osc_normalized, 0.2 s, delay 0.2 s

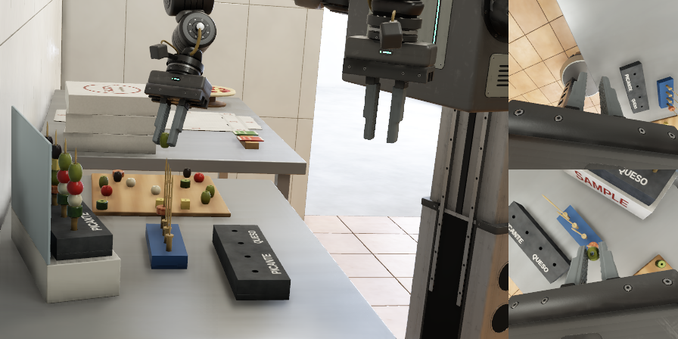R 506 -188 189, 38 32 -87, 64 -77 0, 18. L 420 300 299, 0 0 -100, 57 -82 0, 20. Camera 1108 1099 490, -51 -83 -24, -86 51 7

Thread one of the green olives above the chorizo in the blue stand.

[0.002, 0.005, -0.067, 0.000, 0.000, 0.000, 0.72, 0.000, 0.000, 0.000, 0.000, 0.000, 0.000, 0.63]
